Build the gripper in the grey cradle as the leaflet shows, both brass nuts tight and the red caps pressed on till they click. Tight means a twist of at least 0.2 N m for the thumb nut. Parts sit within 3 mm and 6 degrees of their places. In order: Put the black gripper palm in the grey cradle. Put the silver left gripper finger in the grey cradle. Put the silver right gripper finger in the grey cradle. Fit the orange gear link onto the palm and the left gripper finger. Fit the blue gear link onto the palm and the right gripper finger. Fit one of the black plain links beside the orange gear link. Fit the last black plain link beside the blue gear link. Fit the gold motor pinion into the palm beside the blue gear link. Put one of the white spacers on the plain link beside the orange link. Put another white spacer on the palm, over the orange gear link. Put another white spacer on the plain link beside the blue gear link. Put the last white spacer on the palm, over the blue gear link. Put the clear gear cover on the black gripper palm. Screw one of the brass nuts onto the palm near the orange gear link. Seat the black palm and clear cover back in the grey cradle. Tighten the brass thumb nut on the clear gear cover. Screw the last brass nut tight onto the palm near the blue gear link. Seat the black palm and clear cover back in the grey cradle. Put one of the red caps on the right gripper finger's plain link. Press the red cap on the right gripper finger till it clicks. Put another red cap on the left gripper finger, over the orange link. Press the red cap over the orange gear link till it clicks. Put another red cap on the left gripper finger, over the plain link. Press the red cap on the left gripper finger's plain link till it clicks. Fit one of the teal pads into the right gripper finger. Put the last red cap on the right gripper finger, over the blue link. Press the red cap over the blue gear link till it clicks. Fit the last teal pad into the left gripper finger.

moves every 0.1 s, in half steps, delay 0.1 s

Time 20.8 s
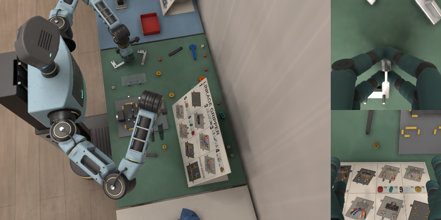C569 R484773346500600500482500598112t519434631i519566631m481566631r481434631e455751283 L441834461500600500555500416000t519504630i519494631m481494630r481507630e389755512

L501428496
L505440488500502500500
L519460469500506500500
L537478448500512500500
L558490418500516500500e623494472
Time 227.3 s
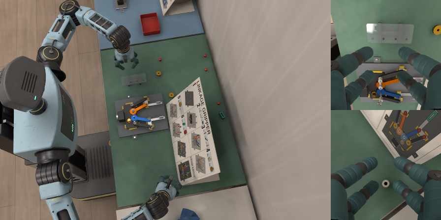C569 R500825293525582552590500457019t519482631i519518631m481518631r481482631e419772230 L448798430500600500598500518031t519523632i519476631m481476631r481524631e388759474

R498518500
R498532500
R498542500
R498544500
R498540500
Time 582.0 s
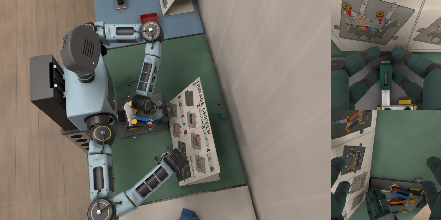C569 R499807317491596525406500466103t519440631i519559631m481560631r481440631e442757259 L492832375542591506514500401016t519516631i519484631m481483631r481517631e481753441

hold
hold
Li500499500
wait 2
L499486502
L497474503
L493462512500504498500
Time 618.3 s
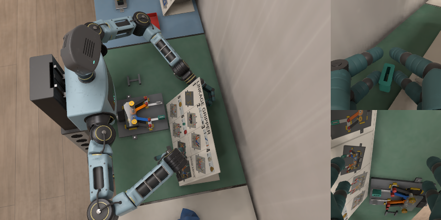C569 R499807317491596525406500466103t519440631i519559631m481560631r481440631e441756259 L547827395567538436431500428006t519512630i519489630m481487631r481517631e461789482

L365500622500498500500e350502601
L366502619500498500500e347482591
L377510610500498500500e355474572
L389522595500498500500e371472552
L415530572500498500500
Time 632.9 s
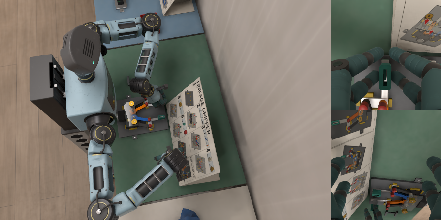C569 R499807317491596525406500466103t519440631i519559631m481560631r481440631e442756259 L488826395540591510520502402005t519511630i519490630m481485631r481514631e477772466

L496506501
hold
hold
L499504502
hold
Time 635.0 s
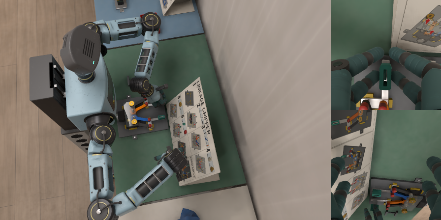C569 R499807317491596525406500466103t519440631i519559631m481560631r481440631e442756259 L488827396540591509520501402005t519511630i519490630m481485631r481514631e476772466

L498504500
hold
hold
hold
hold
L498502500
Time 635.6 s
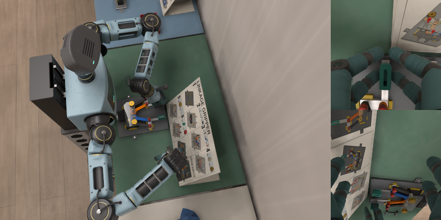C569 R499807317491596525406500466103t519440631i519559631m481560631r481440631e442756259 L488828396540591509520501402005t519511630i519490630m481485631r481514631e476773466

L498508500502500501500
L498514500
L498520500
L498518500
L496514501
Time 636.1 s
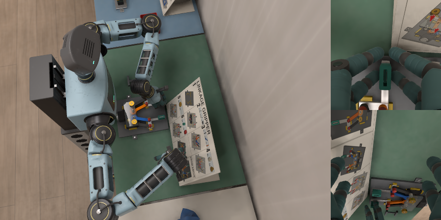C569 R499807317491596525406500466103t519440631i519559631m481560631r481440631e442756259 L489830396539591510520502402005t519511630i519490630m481485631r481514631e476773466

hold
L497504503
L499502502
hold
hold
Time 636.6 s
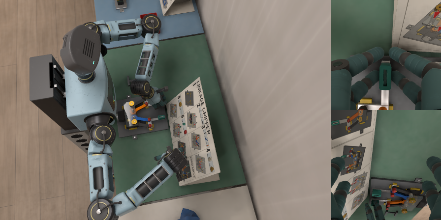C569 R499807317491596525406500466103t519440631i519559631m481560631r481440631e442756259 L488832396539591510519502402005t519511630i519490630m481485631r481514631e476774466

hold
Lt500501500i500499500m500504498r500496499
Lt500504501i500495501m500501499r500500499
Lt500507501i500492501m500496500r500505500
Lt500508501i500491501m500495500r500506500
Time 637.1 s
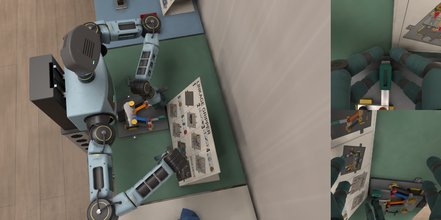C569 R499807317491596525406500466103t519440631i519559631m481560631r481440631e442756259 L488832396539591510519502402009t519513631i519488630m481485631r481515631e476774466

Lm500495500r500506500
Lm500497500r500503500
Lm500499500
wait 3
L490474494499500502500
L480444486498500507500
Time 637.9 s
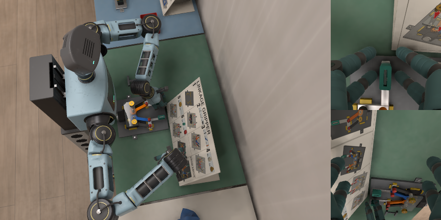C569 R499807317491596525406500466103t519440631i519559631m481560631r481440631e442756259 L488832396539591510519502402024t519520632i519480631m481480631r481520631e476774466

L464404472495500514500e516440473
Re502504500 L448374457494500518500e522400462
L436362450493500522500e517376453
L431368445494498526500e512392448
L440394455496498524500e504414458
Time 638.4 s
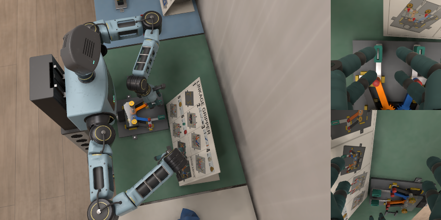C569 R499807317491596525406500466103t519440631i519559631m481560631r481440631e442757259 L482814390532595507519501402024t519520632i519480631m481480631r481520631e479762461

L453424468496500517500e499434469
L471456482497500511500e496454483
L485478491e496472493
hold
hold
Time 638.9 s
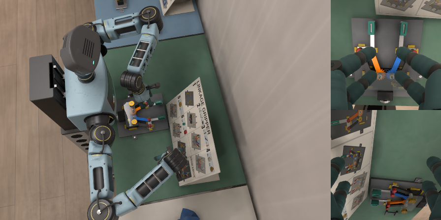C569 R499807317491596525406500466103t519440631i519559631m481560631r481440631e442757259 L473800383521598504520500402024t519520632i519480631m481480631r481520631e479748455

hold
hold
hold
hold
hold
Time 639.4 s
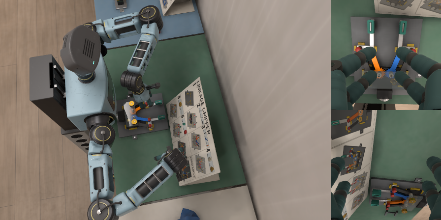C569 R499807317491596525406500466103t519440631i519559631m481560631r481440631e442757259 L473799383520598504520500402024t519520632i519480631m481480631r481520631e479748455

hold
hold
hold
hold
hold
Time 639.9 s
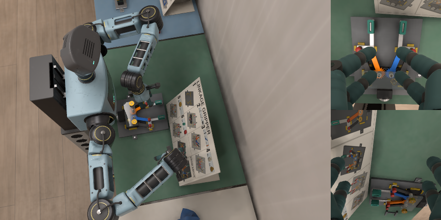C569 R499807317491596525406500466103t519440631i519559631m481560631r481440631e442757259 L473799383520598504520500402024t519520632i519480631m481480631r481520631e479748455

done
